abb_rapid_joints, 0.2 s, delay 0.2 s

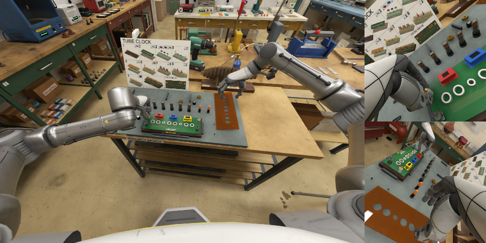R joints 52 63 -38 96 104 -74 -41, 648 -290 125, 0 0 -100, 20 98 0, 61, tips 12 12 134, 25 89 135, 6 90 135, -11 91 131. L joints 48 51 -60 127 30 -81 70, 599 141 65, 4 0 -100, -98 18 -4, 5, tips 16 -36 134, 17 -67 136, 7 -48 68, -12 -47 60. Torso joints 720. Base. Head -4 50. Camera 133 -6 555, 64 -5 -77, -7 -100 0
T_ROB_R: MoveAbsJ [52.4,63.2,-38.5,96.5,103.9,-74.4,-41.0], vmax, fine, tool0;
T_ROB_R: g_MoveTo 61.1;
T_ROB_R: Set_thumb [12.3,12.2,133.8];
T_ROB_R: Set_index [24.5,89.4,135.4];
T_ROB_R: Set_middle [6.0,89.6,135.2];
T_ROB_R: Set_ring [-11.4,90.7,131.4];
T_ROB_L: MoveAbsJ [48.1,51.4,-60.0,127.4,29.8,-81.3,70.1], vmax, fine, tool0;
T_ROB_L: g_MoveTo 5.5;
T_ROB_L: Set_thumb [16.2,-36.2,133.9];
T_ROB_L: Set_index [17.3,-67.2,135.6];
T_ROB_L: Set_middle [7.3,-48.5,68.0];
T_ROB_L: Set_ring [-11.5,-46.7,60.2];
Set_torso [720.3];
Set_base [0.0,0.0,0.0];
Set_head [-4.1,49.8];

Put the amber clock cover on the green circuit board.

T_ROB_R: MoveAbsJ [52.5,62.7,-38.7,96.3,103.5,-74.2,-40.8], vmax, fine, tool0;
T_ROB_R: g_MoveTo 61.0;
T_ROB_R: Set_thumb [12.6,11.9,133.9];
T_ROB_R: Set_index [24.6,89.7,135.3];
T_ROB_R: Set_middle [6.0,89.8,135.2];
T_ROB_R: Set_ring [-11.5,91.0,131.4];
T_ROB_L: MoveAbsJ [48.5,51.5,-59.7,127.9,30.4,-81.9,70.2], vmax, fine, tool0;
T_ROB_L: g_MoveTo 12.9;
T_ROB_L: Set_thumb [15.4,-30.4,133.7];
T_ROB_L: Set_index [16.3,-71.2,135.6];
T_ROB_L: Set_middle [6.3,-46.9,78.0];
T_ROB_L: Set_ring [-11.2,-43.4,70.7];
Set_base [0.0,-0.1,0.0];
